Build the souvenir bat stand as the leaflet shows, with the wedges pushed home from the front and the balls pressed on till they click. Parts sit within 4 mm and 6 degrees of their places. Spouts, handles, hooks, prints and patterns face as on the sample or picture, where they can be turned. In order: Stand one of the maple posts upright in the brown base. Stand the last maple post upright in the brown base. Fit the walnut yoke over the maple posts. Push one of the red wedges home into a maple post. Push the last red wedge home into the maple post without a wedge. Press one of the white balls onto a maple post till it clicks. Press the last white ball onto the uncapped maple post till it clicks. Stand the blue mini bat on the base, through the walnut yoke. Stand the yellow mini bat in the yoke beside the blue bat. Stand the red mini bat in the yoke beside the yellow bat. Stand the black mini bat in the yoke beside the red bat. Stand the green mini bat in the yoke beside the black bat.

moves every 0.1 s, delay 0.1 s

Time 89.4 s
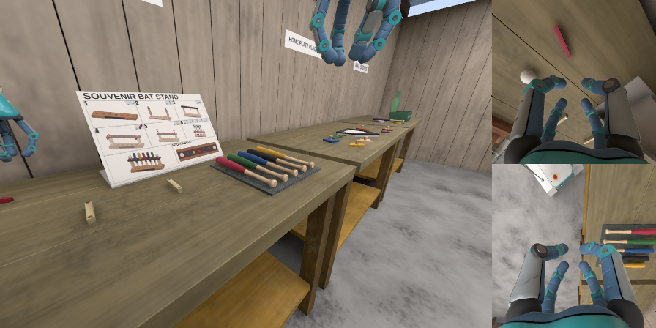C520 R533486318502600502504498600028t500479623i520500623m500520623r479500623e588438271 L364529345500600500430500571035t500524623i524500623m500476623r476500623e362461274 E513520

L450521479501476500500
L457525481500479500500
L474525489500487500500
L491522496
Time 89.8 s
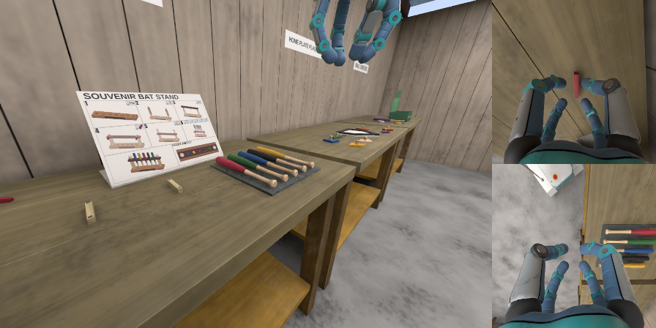C520 R533486318502600502504498600028t500479623i520500623m500520623r479500623e588438271 L344539337501600500410501543035t500524623i524500623m500476623r476500623e359462270 E513520

L499513499
hold
L501498500
L502498501
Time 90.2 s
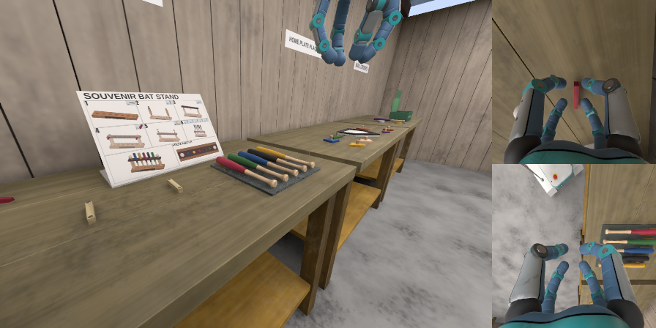C520 R533486318502600502504498600028t500479623i520500623m500520623r479500623e588438271 L343545337500600500409500542035t500524623i524500623m500476623r476500623e359465271 E513520

L501499501
L500503501
L501508502
L501514502
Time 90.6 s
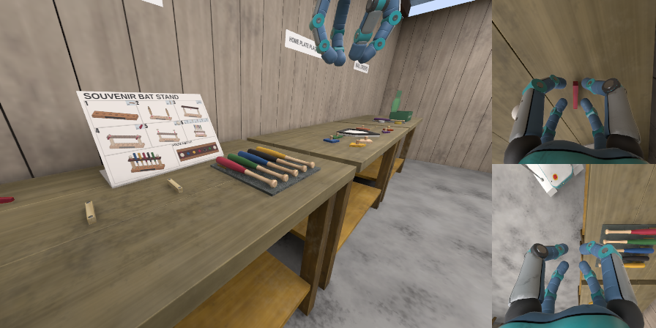C520 R533486318502600502504498600028t500479623i520500623m500520623r479500623e588438271 L343546338500600500409500542035t500524623i524500623m500476623r476500623e360466271 E513520

L500518502
L500515501e503507509
L500509500
L500502500500501500500
